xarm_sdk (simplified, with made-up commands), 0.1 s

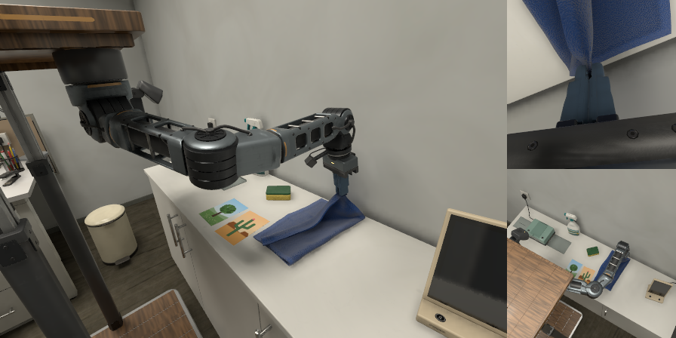R 822 -411 105, 18 -3 -98, 25 97 2, 4. Camera 245 -777 471, 52 76 -39, 80 -60 -9
arm.set_servo_cartesian([821.7, -411.2, 105.5, 179.0, 10.2, 165.2])
arm.set_gripper_position(37)

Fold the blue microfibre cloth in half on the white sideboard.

arm.set_servo_cartesian([841.6, -368.0, 91.4, 179.5, 12.6, 174.8])
arm.set_gripper_position(51)
